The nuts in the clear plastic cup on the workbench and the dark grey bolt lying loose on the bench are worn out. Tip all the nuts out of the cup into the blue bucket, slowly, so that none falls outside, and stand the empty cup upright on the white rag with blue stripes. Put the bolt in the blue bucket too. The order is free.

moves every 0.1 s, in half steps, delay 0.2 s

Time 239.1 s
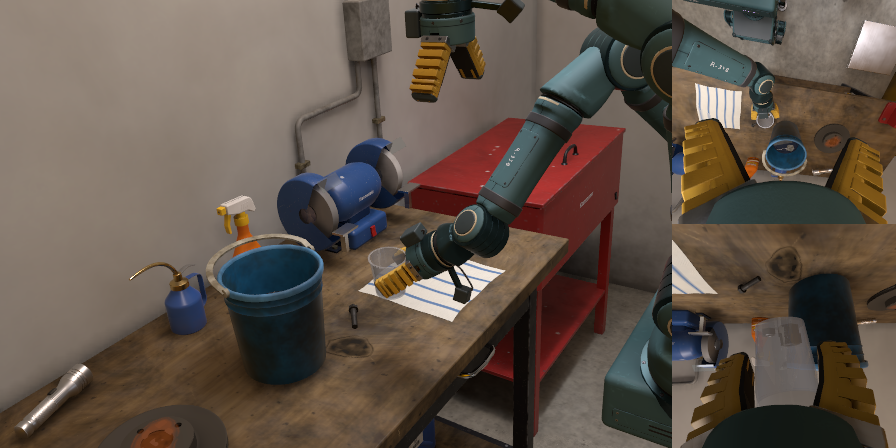C524 R509638507428555542457512410060e602556506 L533553473500600500439500420087e589536418

R423436520513478499500
R412448519514476497500
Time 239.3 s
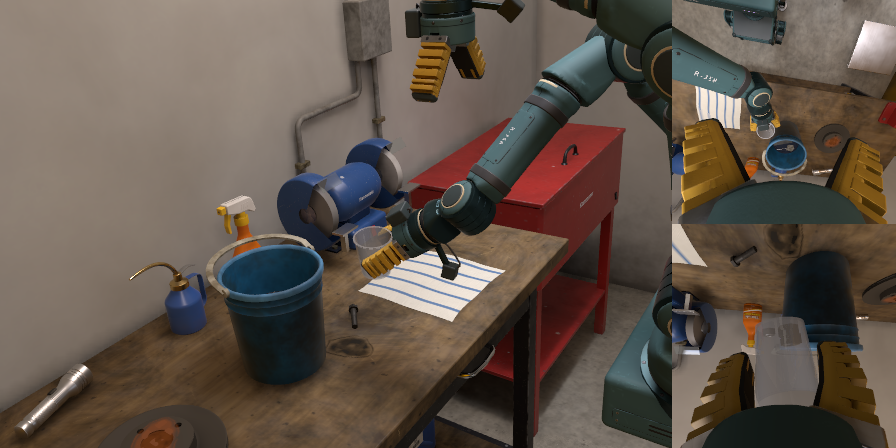C524 R502629509425554539464517408060e605554508 L533553473500600500439500420087e589536418

R407466519514478497500
R400480519513480499500
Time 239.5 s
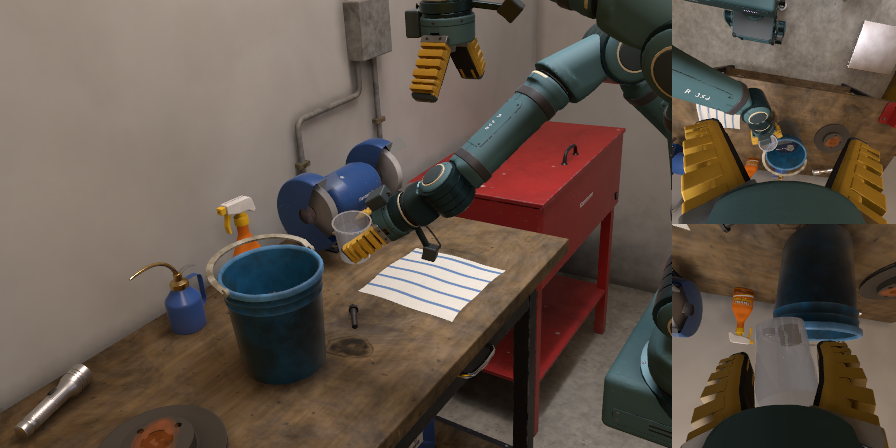C524 R493623511422552535472522406060e604555511 L533553473500600500439500420087e589536418

R397492517510480499500
R400498514510480499500
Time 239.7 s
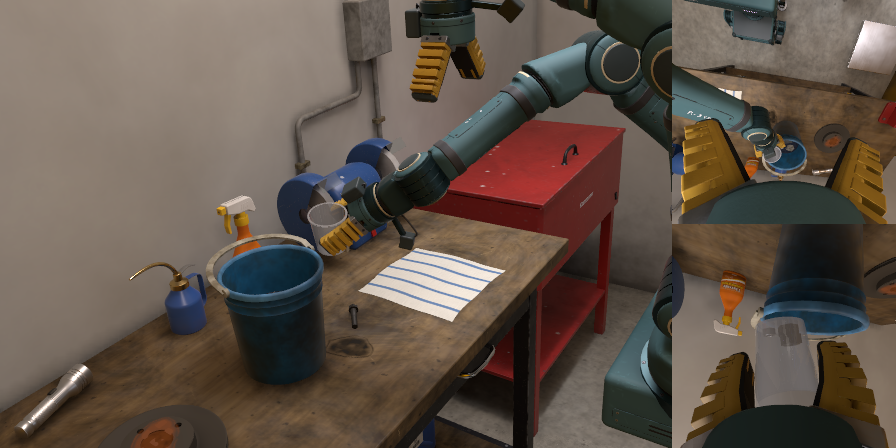C524 R483619513420552532480527406060e599559513 L533553473500600500439500420087e589536418

R415500514510484499500
R430502512507488500500
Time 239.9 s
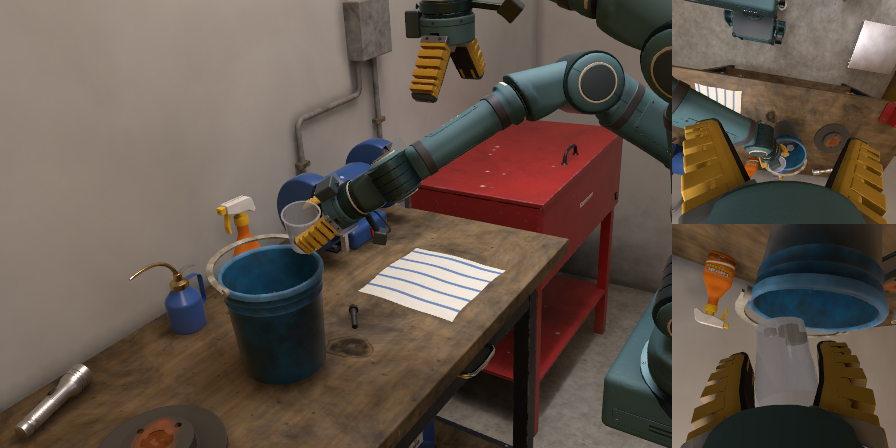C524 R471619515419551528487530406060e592567515 L533553473500600500439500420087e589536418

R450502508504490500500
R468502506504494500500
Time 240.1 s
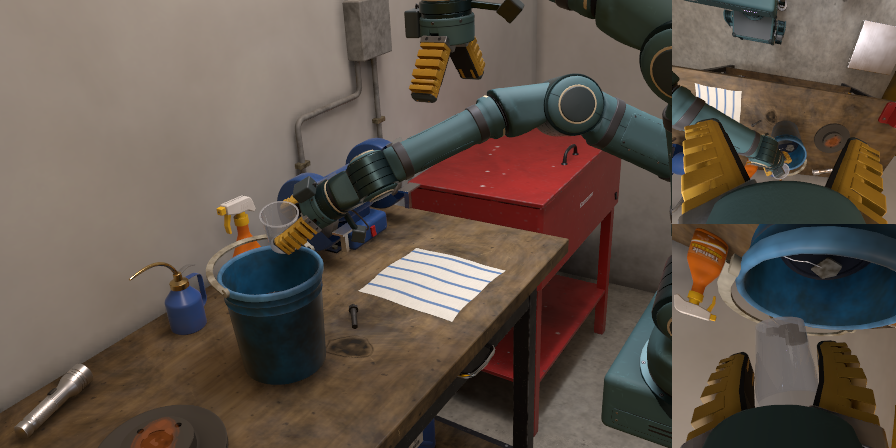C524 R462618516418551525493534406060e586576517 L533553473500600500439500420087e589536418

R484502502
hold
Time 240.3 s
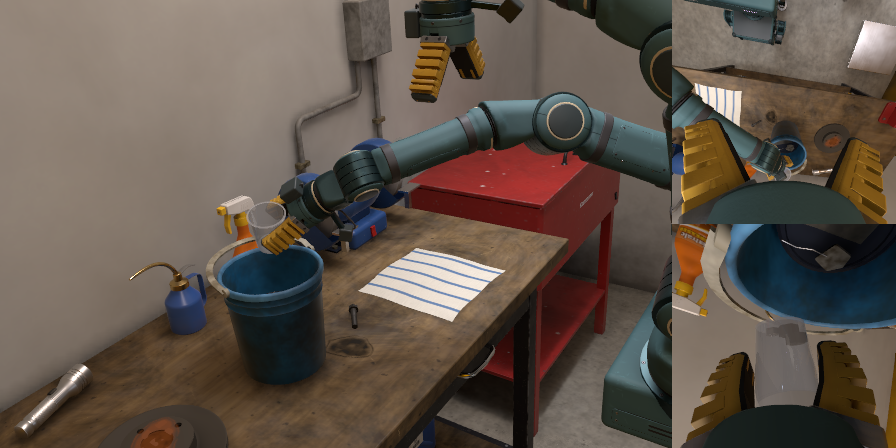C524 R458618517417551523496535407060e582584518 L533553473500600500439500420087e589536418

hold
hold
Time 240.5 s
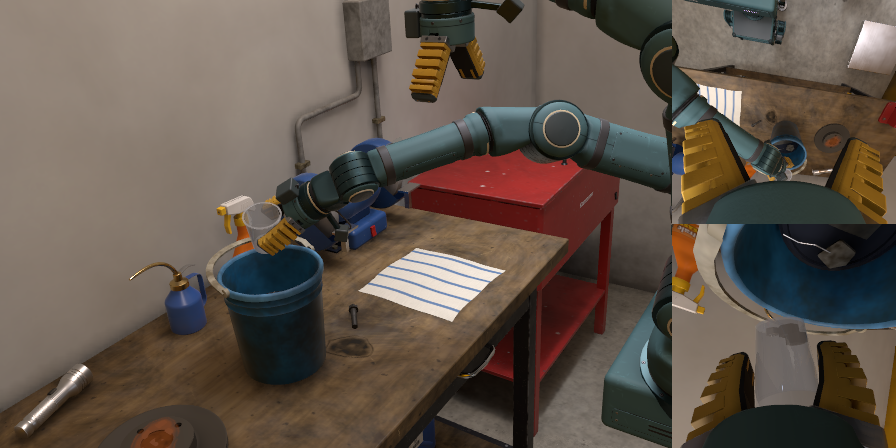C524 R456619517417550523496536407060e581587518 L533553473500600500439500420087e589536418

hold
R499500502503498499500
R500500504507494500500
R499500509514492500500
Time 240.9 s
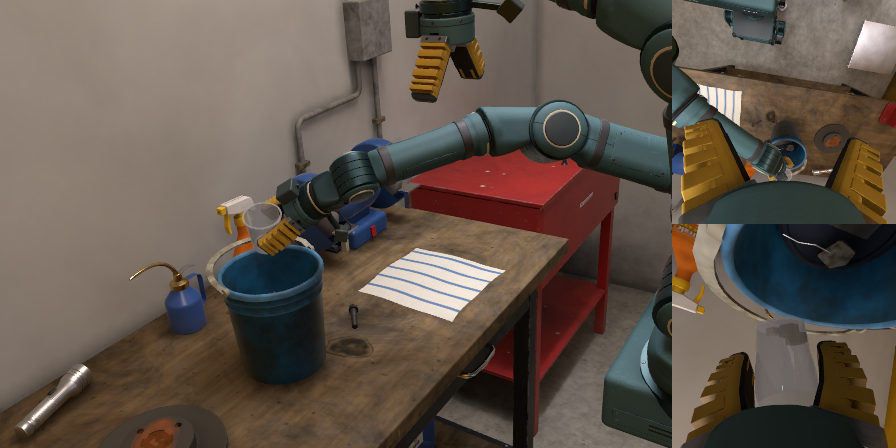C524 R456619517417550523496536407060e581587518 L533553473500600500439500420087e589536418

R500500512520490499500
R498502511527486498500
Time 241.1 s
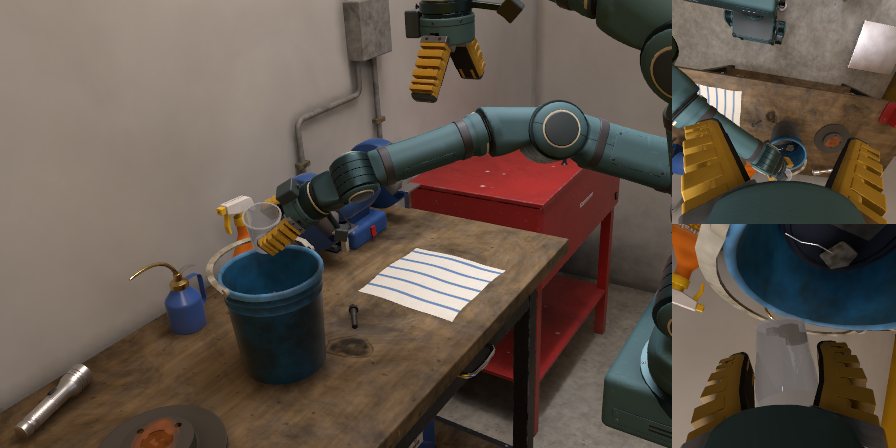C524 R456619518416550523498539408060e581587518 L533553473500600500439500420087e589536418

R497500515532484499500
R497500515533484500500
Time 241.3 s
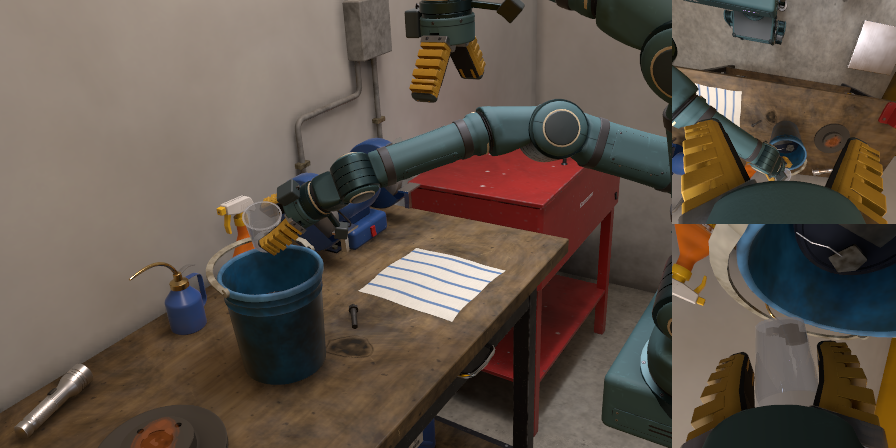C524 R456619519416548523502545411060e581587519 L533553473500600500439500420087e589536418

R497500515533484500500
R495500511533484500500
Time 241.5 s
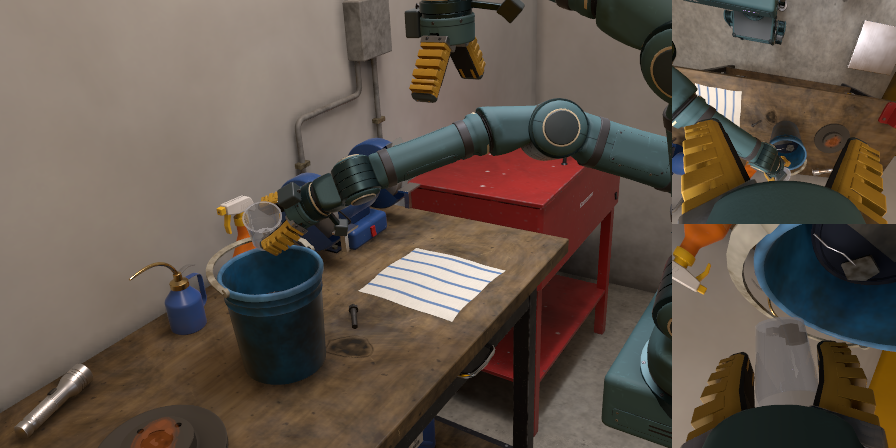C524 R456619520414546524507556417060e581586519 L533553473500600500439500420087e589536418

R495500511534486498500
R496502509534486498500
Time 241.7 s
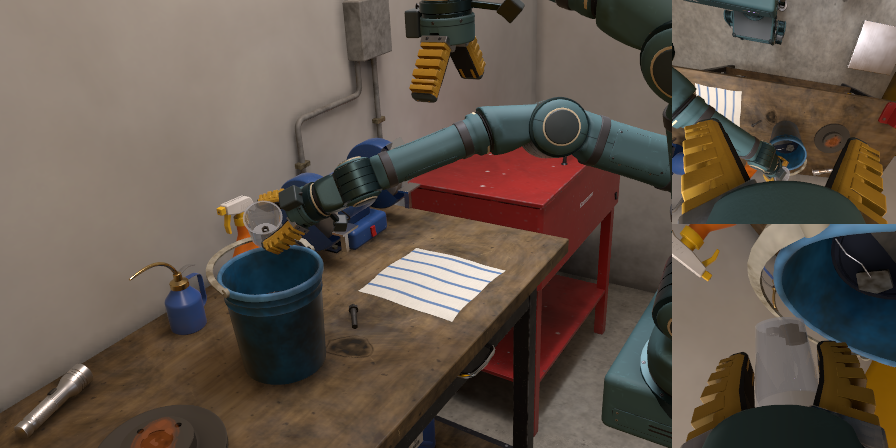C524 R456619522413543524512566426060e581586519 L533553473500600500439500420087e589536418

R496500509534486498500
R496500507534488498500
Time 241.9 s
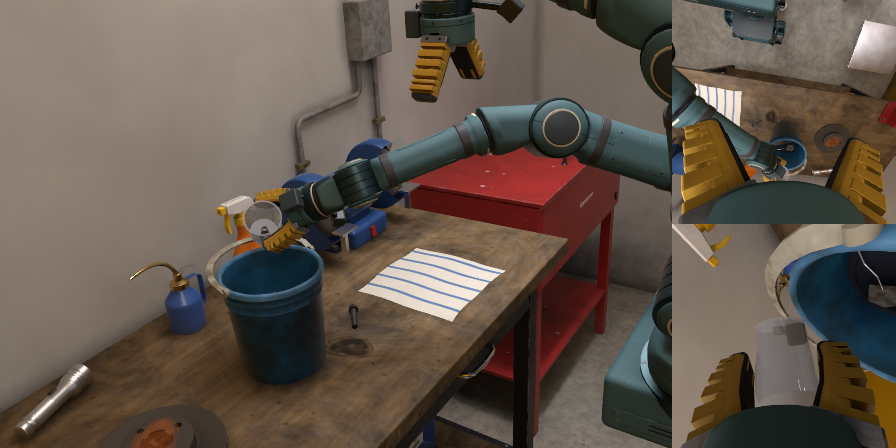C524 R455619523412540524516575436060e581586519 L533553473500600500439500420087e589536418

R494500506534488498500
R495500504536488499500
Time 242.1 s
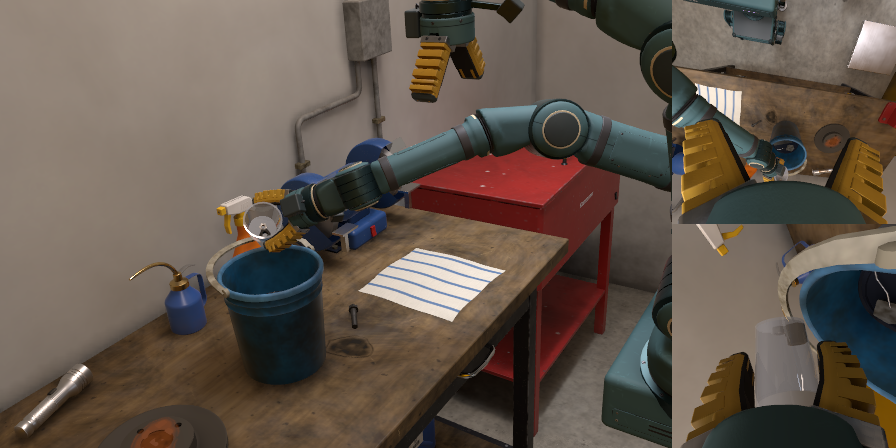C524 R455619524410537525520583447060e581586518 L533553473500600500439500420087e589536418

R497498505535488501500
R496500502533490500500
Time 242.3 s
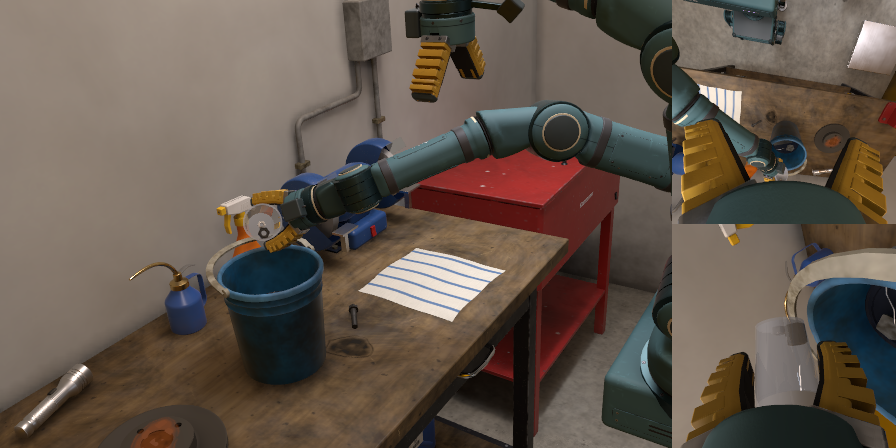C524 R454619525409534525522589460060e581586517 L533553473500600500439500420087e589536418

R496500500530490498500
R497500498527492498500
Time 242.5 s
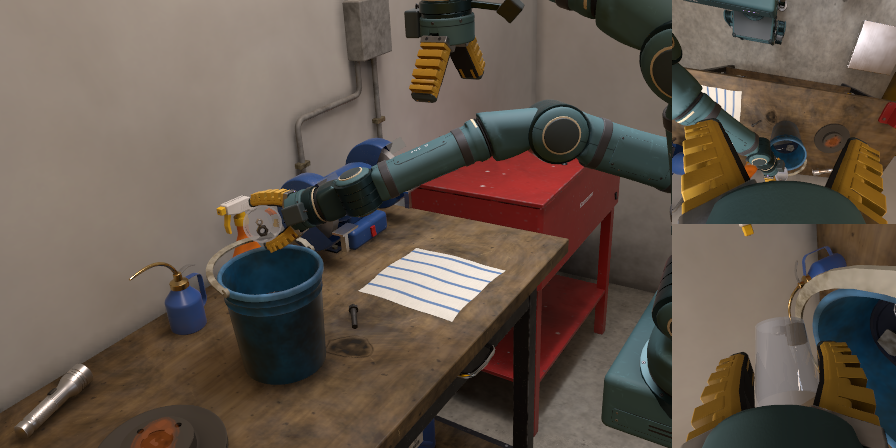C524 R453619525408530525524593473060e581586516 L533553473500600500439500420087e589536418

R498500499524494499500
R498500496522496500500
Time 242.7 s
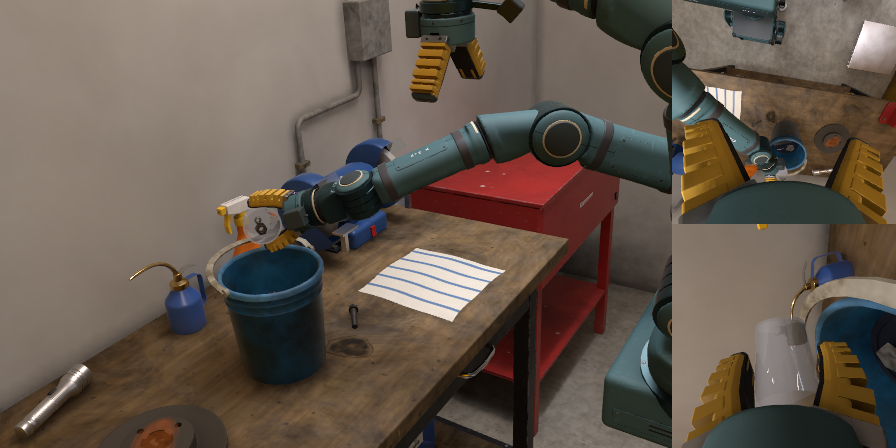C524 R453619525407528525525596485060e581586514 L533553473500600500439500420087e589536418

R497500498519496500500
R497500498517496499500
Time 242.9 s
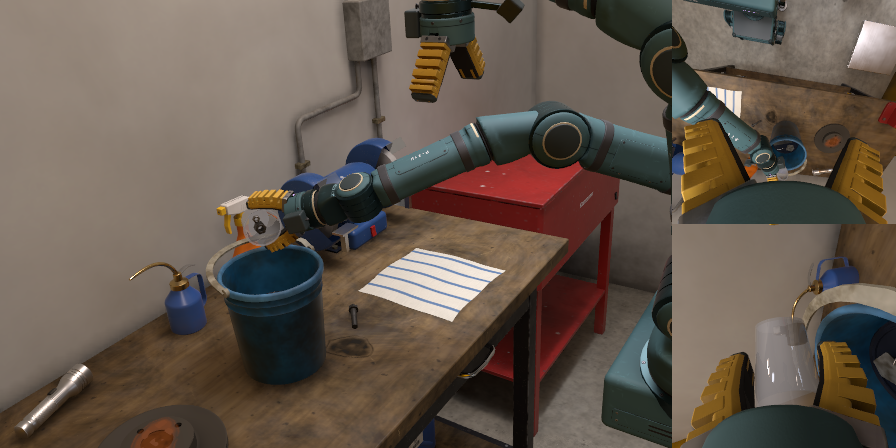C524 R453619525407526525526597495060e580587513 L533553473500600500439500420087e589536418

R498498499520496499500
R499498497520496499500
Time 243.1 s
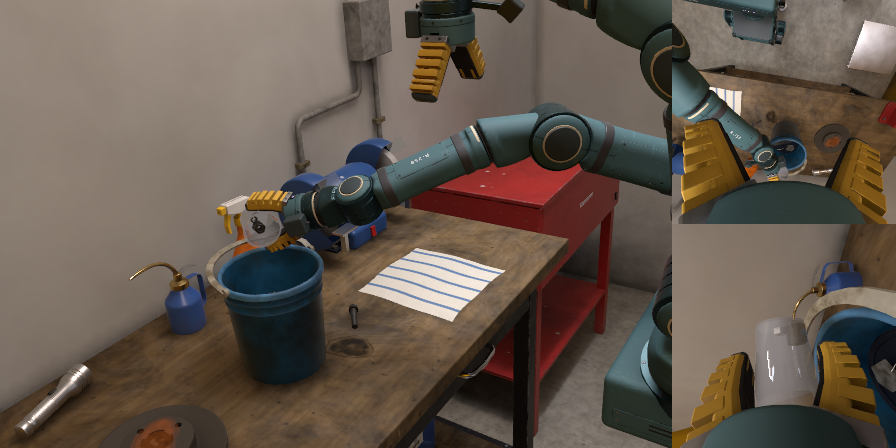C524 R453619525407525526526597501060e580587513 L533553473500600500439500420087e589536418

R499500494519496500500
R497500493517496499500
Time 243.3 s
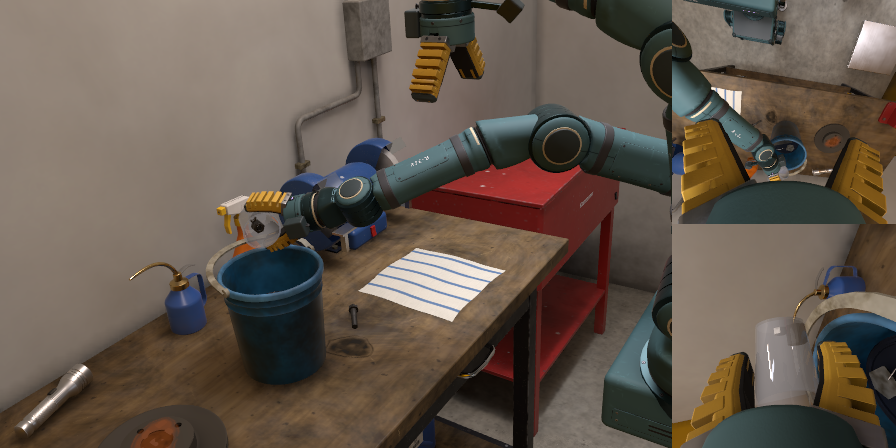C524 R452619525406523526526596510060e580588512 L533553473500600500439500420087e589536418

R499500494518496497500
R499498494520496499500
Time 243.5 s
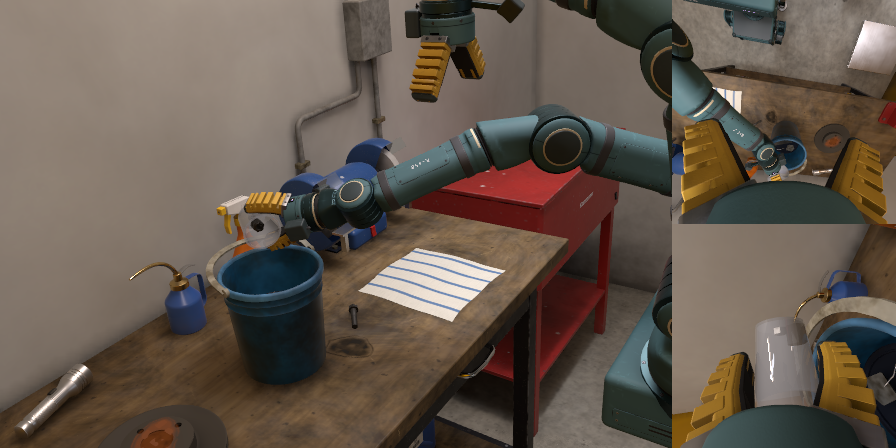C524 R452619524406521526526595518060e580588511 L533553473500600500439500420087e589536418

R499500494519496500500
R499500494519496500500
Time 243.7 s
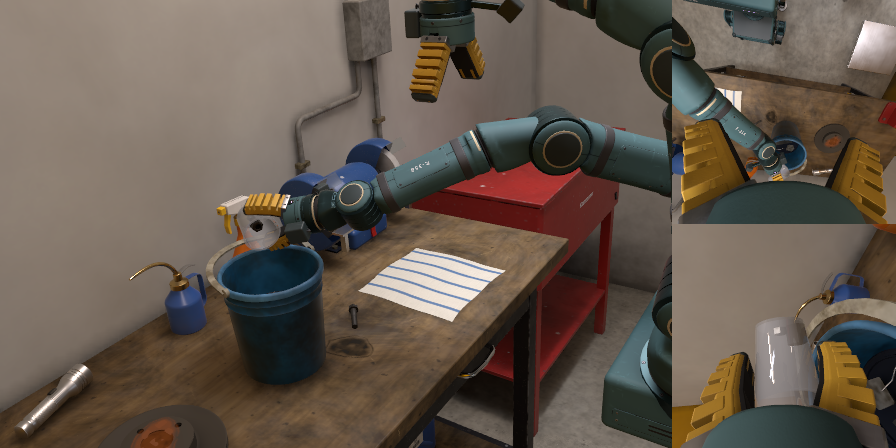C524 R452619524406520526526594523060e580588510 L533553473500600500439500420087e589536418

R499500494519496500500
R498498492520498499500
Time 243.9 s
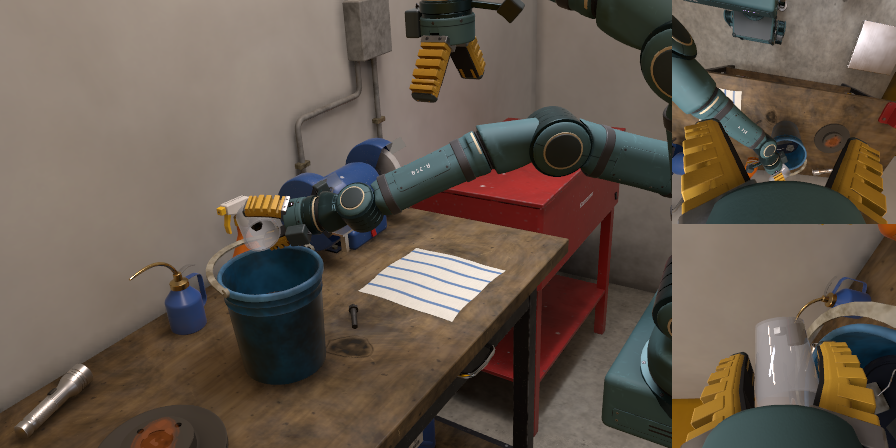C524 R452619523405518526526591532060e580588510 L533553473500600500439500420087e589536418

R498498492520498499500
R499498490519498500500
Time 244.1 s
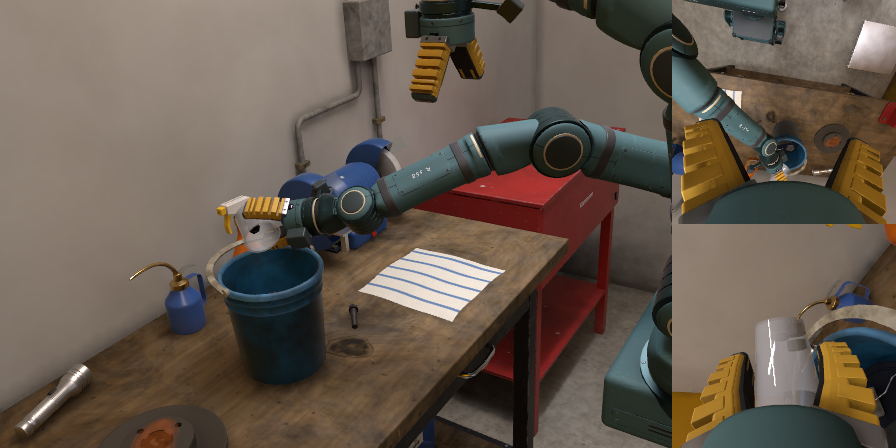C524 R452619522405516526525589539060e580589509 L533553473500600500439500420087e589536418

R500500493519498500500
R500500493518498497500
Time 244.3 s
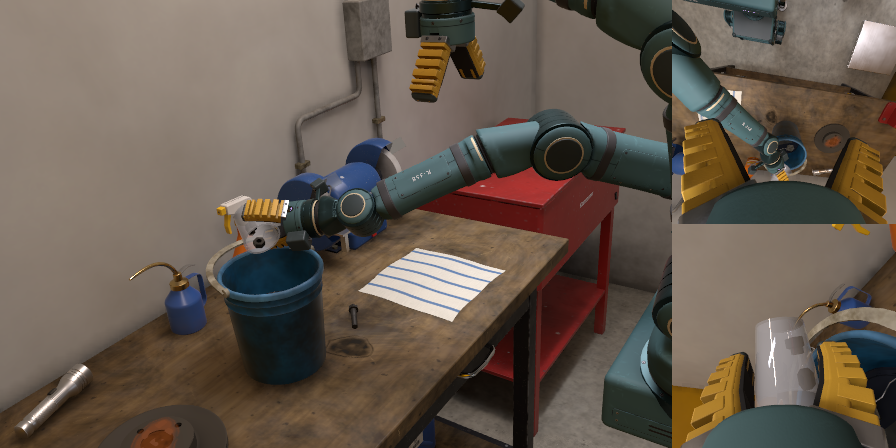C524 R451619522405515526526586544060e579589508 L533553473500600500439500420087e589536418

R500500493518498497500
R499500490519498500500
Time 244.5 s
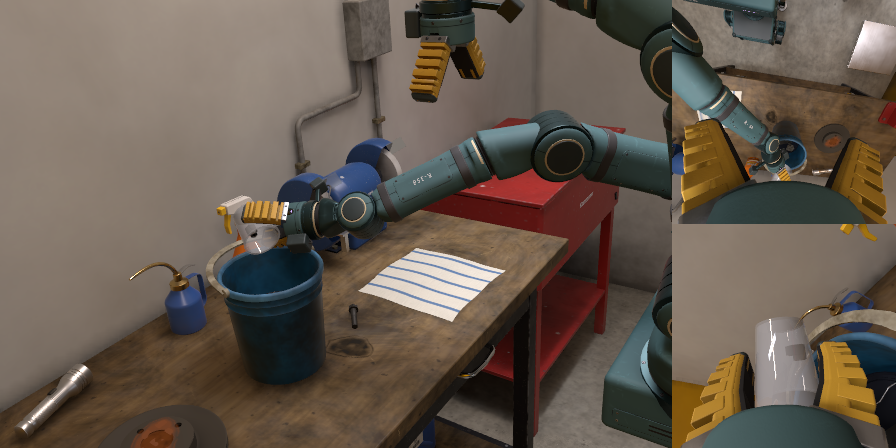C524 R451619521404512526525582552060e579589507 L533553473500600500439500420087e589536418

R499500490519498500500
R498500492520498499500
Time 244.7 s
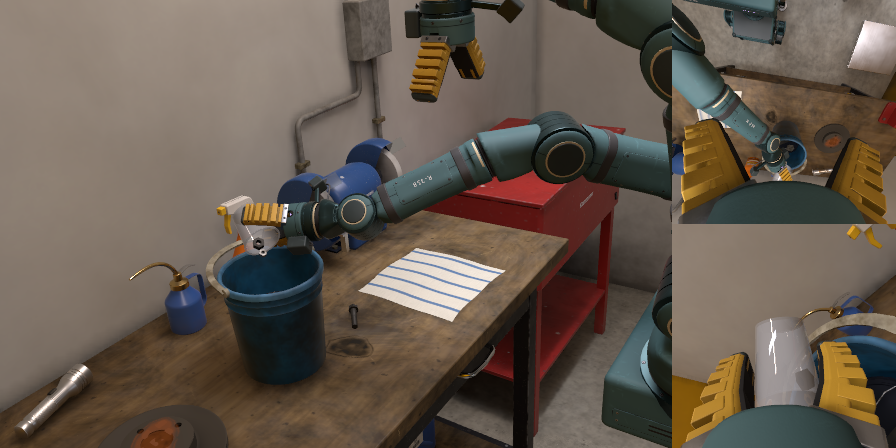C524 R451619520404512527525578558060e579590506 L533553473500600500439500420087e589536418

R500500493520498499500
R500500493519498500500
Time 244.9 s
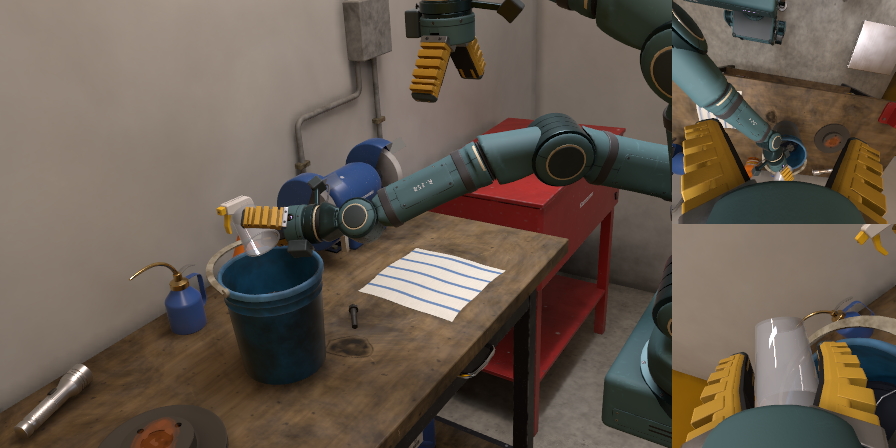C524 R451619519404509526525573564060e579590504 L533553473500600500439500420087e589536418

R499500490517498499500
R499500490520498499500
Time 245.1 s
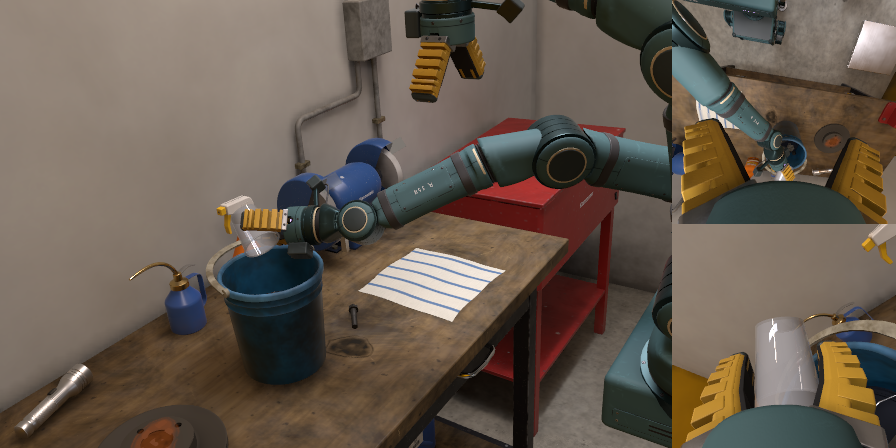C524 R451619518404508526525568569060e579591503 L533553473500600500439500420087e589536418

R500498493519500500500
R500500493514500500500
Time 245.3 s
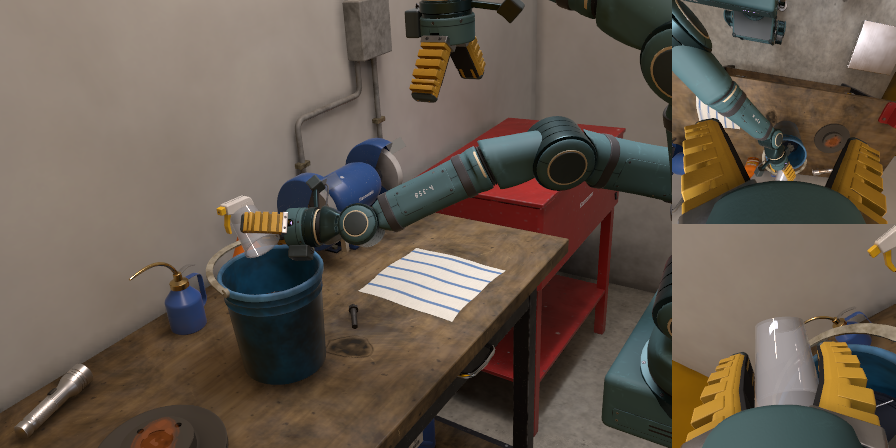C524 R451619517404506526524563574060e579591502 L533553473500600500439500420087e589536418

R500500496510500499500
hold
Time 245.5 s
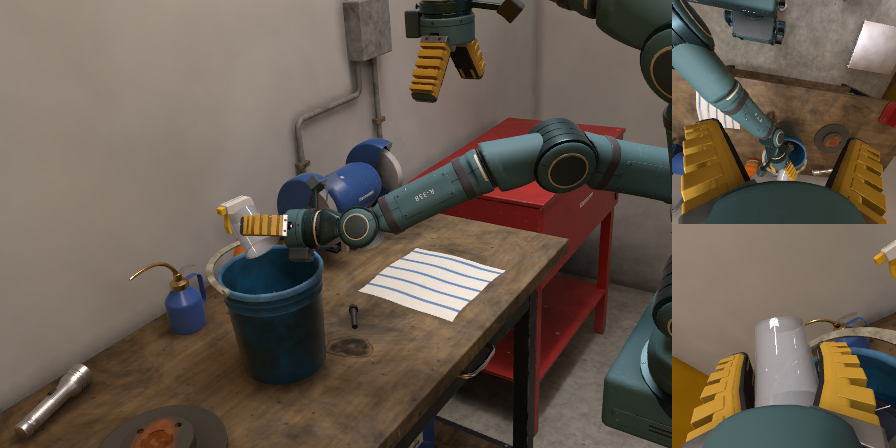C524 R451619516404504526524557579060e579592501 L533553473500600500439500420087e589536418

hold
hold
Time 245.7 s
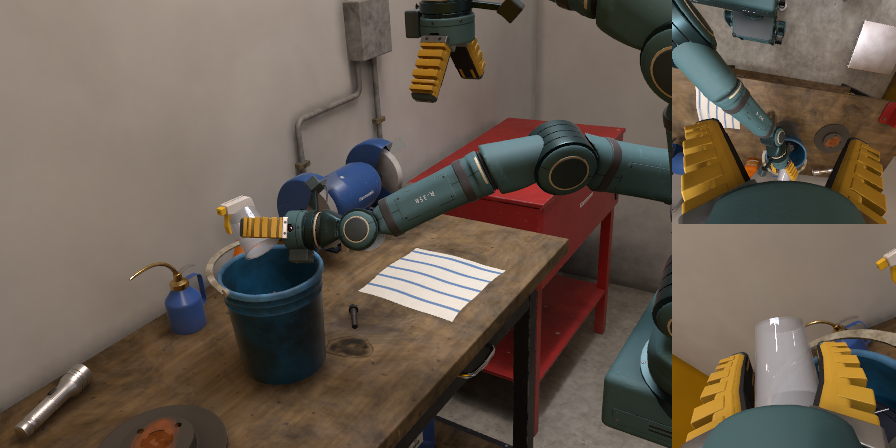C524 R451619515404503526524554581060e579592500 L533553473500600500439500420087e589536418

R505498503497500498500
R512494508492502497500
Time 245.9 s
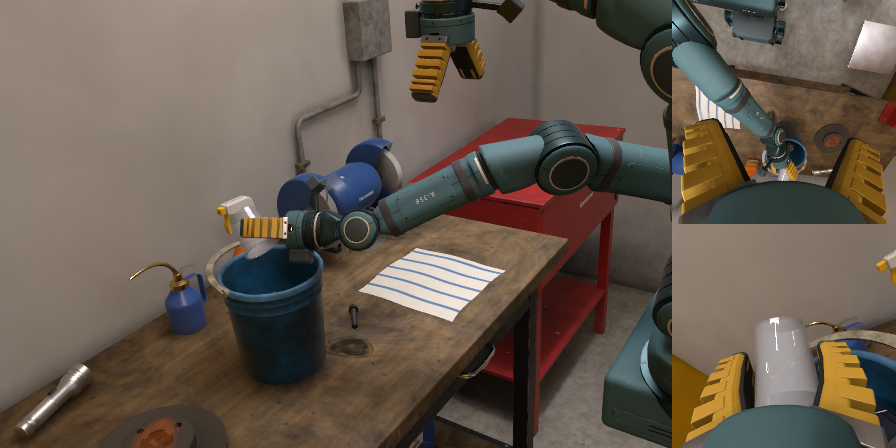C524 R451619515404503526524553581060e579592500 L533553473500600500439500420087e589536418

R522488517483504496500
R531488525477504495500
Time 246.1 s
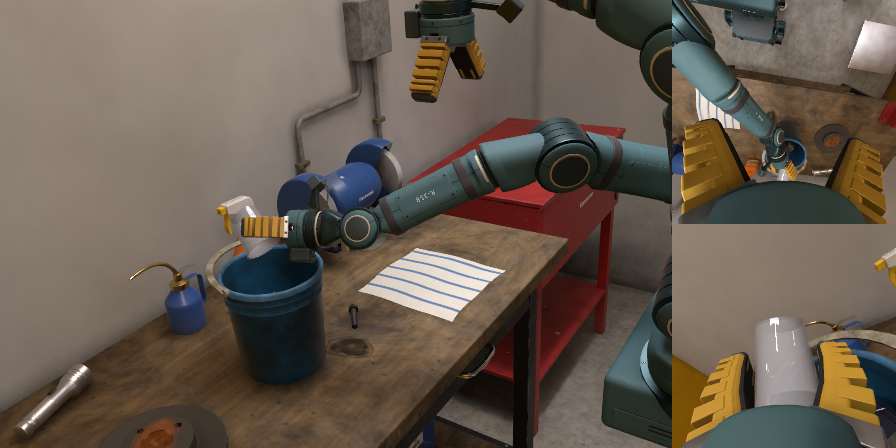C524 R452618516404505527525554580060e579591500 L533553473500600500439500420087e589536418

R542486531471504493500
R547490535468506491500
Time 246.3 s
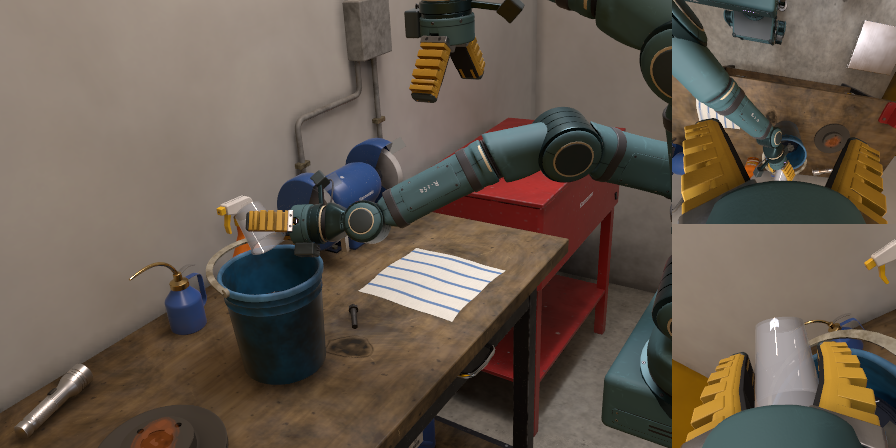C524 R454618517404507528526558577060e581587501 L533553473500600500439500420087e589536418

R550494537464508489500
R547502538463508491500
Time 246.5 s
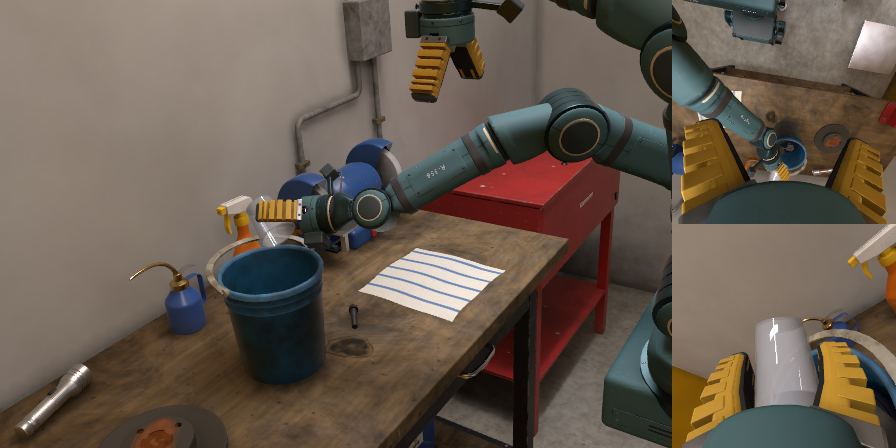C524 R460616522405514528530567568060e584580504 L533553473500600500439500420087e589536418

R547508538463508491500
R547514538463506491500
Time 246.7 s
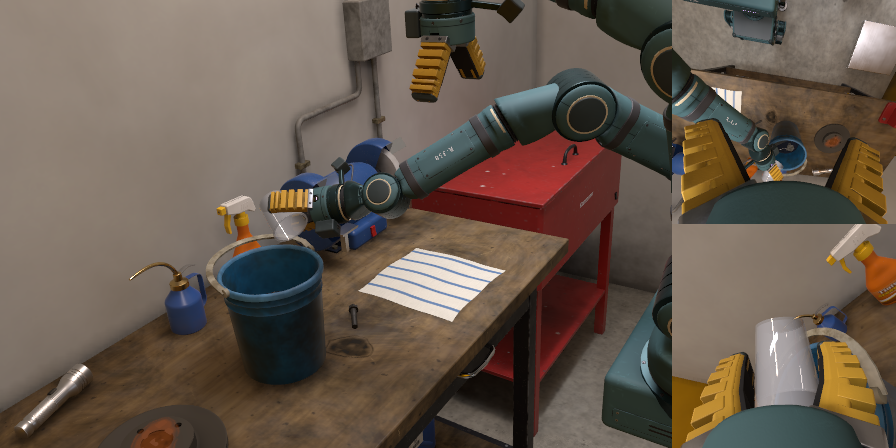C524 R465615525407521528534575557060e588573508 L533553473500600500439500420087e589536418

R547522535465506492500
R545526534465508492500
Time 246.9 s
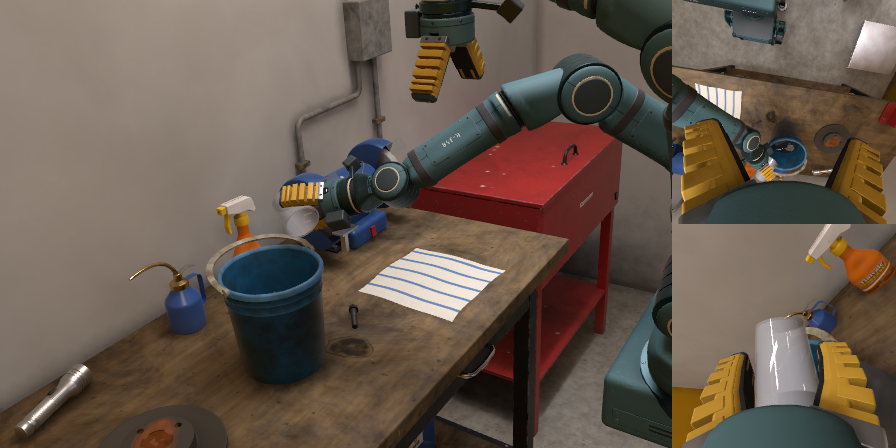C524 R470616530408528528538581545060e591568512 L533553473500600500439500420087e589536418

R545534534464508489500
R542538534464506489500
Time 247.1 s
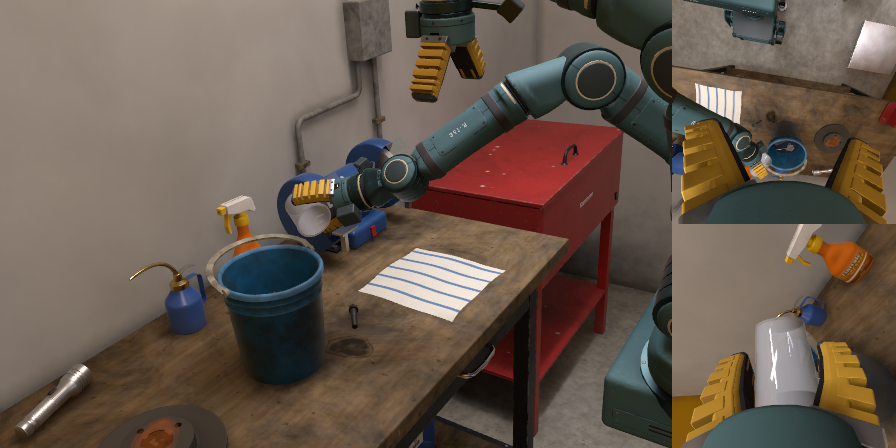C524 R476619533410535526542585533060e594565518 L533553473500600500439500420087e589536418

R544540535463506491500
R545540534463506491500
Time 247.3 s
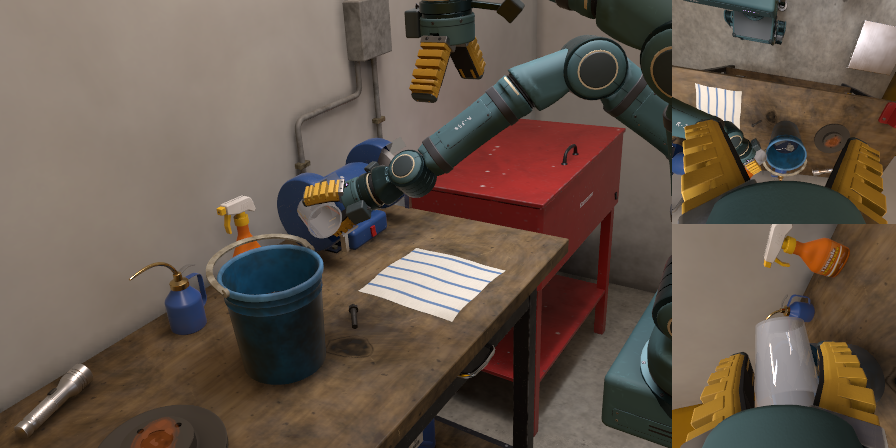C524 R480623537412542523546586520060e597562523 L533553473500600500439500420087e589536418

R545540534465506492500
R543540533465508492500
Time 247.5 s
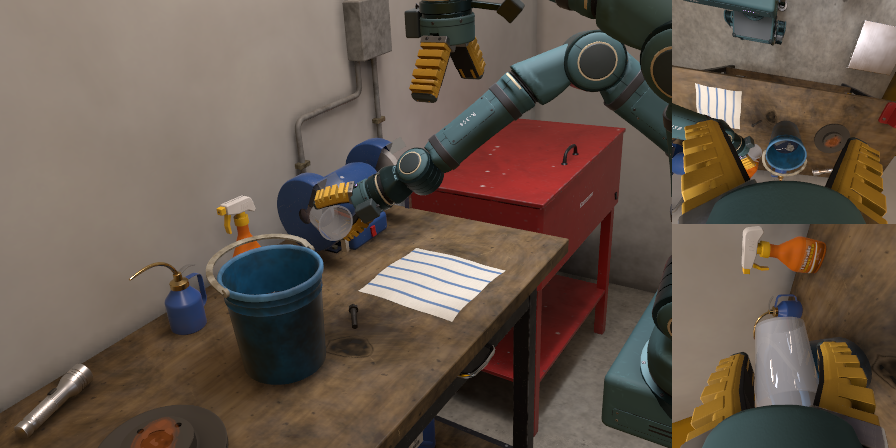C524 R485627541414548519550587506060e599561529 L533553473500600500439500420087e589536418

R543542533463508491500
R545540534463506491500
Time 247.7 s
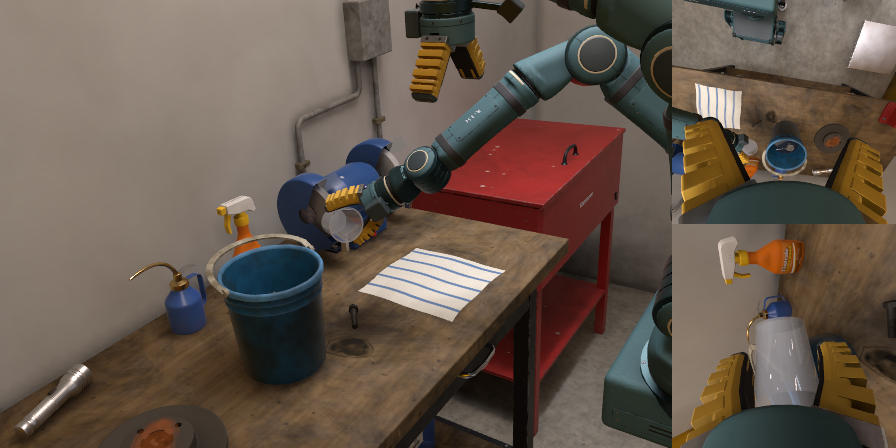C524 R490632545416553515552585494060e602561537 L533553473500600500439500420087e589536418

R545540534465506492500
R545540534465506492500
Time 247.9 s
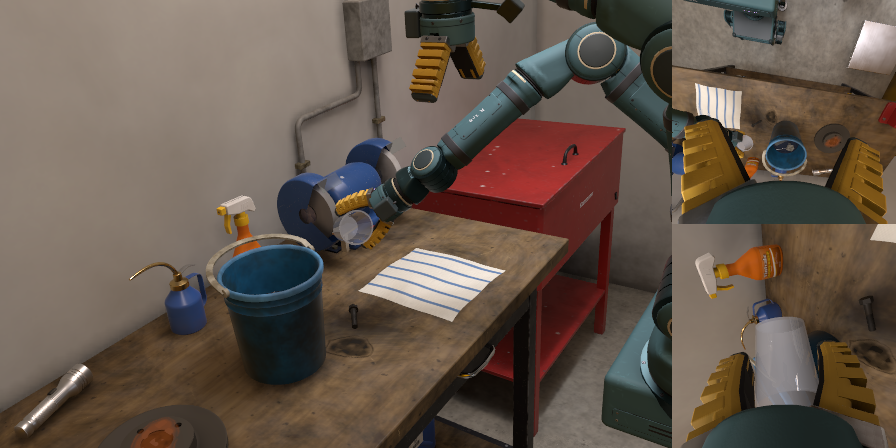C524 R494635547418556511554582484060e605562543 L533553473500600500439500420087e589536418

R543540533463506491500
R543540533463506491500
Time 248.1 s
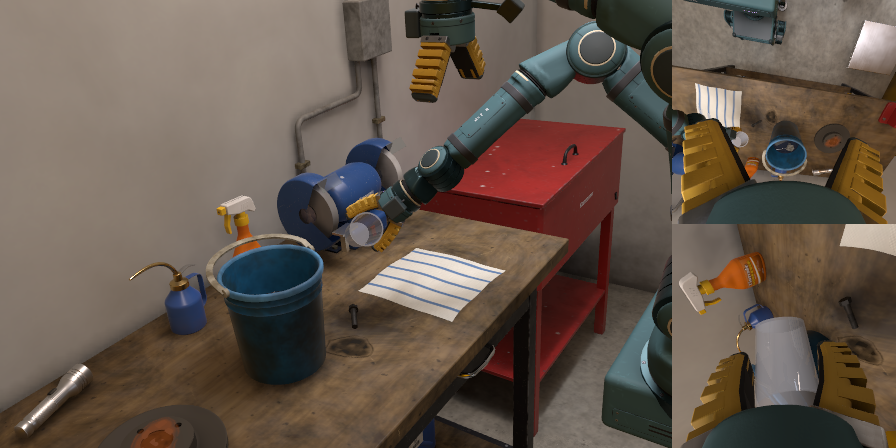C524 R500641552421561504557576468060e608563551 L533553473500600500439500420087e589536418

R544540531465506492500
R543538533465506492500
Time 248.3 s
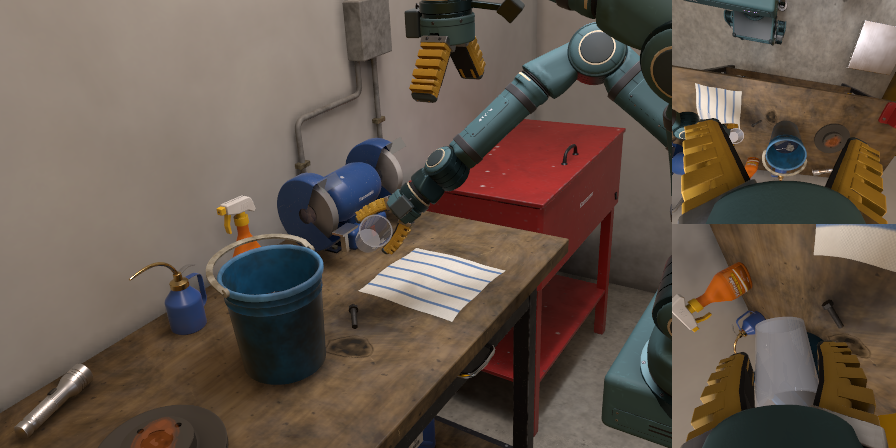C524 R505645556423564497559568457060e611565557 L533553473500600500439500420087e589536418

R545540534463506491500
R545540534463508491500e527526546
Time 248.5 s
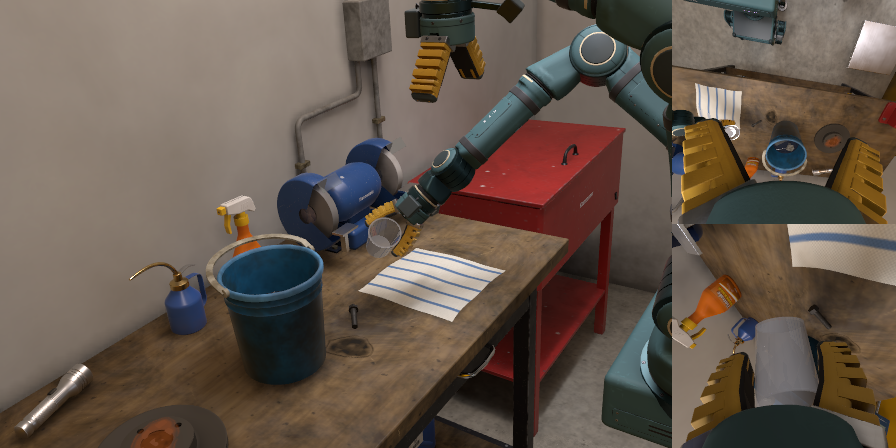C524 R510649559425565490559560447060e614567563 L533553473500600500439500420087e589536418

R543540533465508492500e526530545
R543540533465506492500
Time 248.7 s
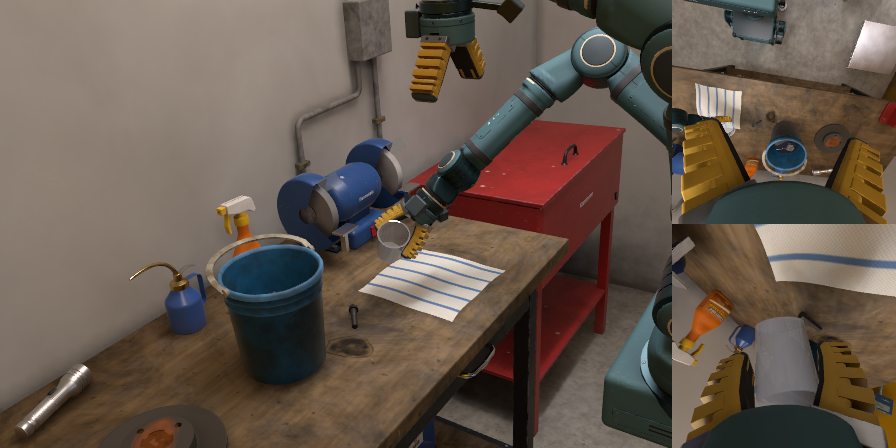C524 R514654563427566483560550437060e617570567 L533553473500600500439500420087e589536418

R544540531463506491500
R546540532463506491500
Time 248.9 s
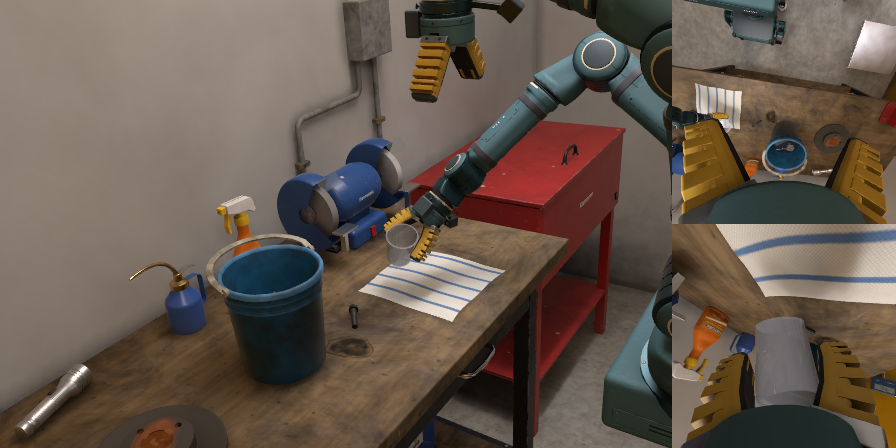C524 R519658567429566476559539429060e620573573 L533553473500600500439500420087e589536418

R545540534465506492500
R542540531467506493500
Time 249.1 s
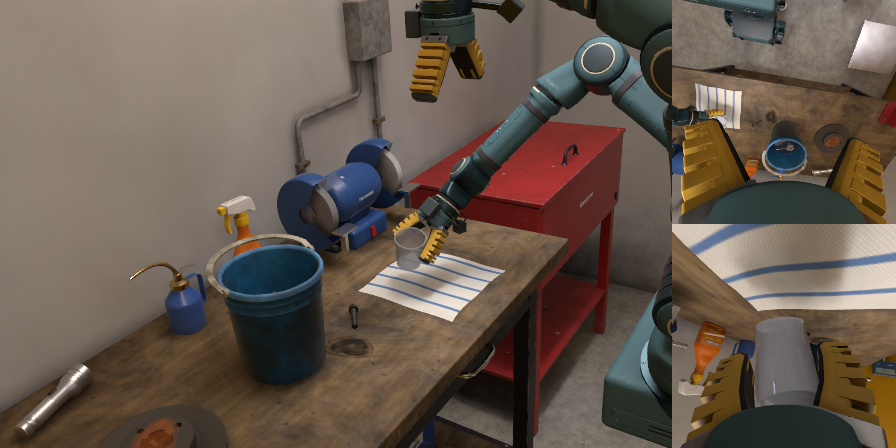C524 R524662570430565469559526423060e622575576 L533553473500600500439500420087e589536418

R537544528469506492500
R528542520477504495500
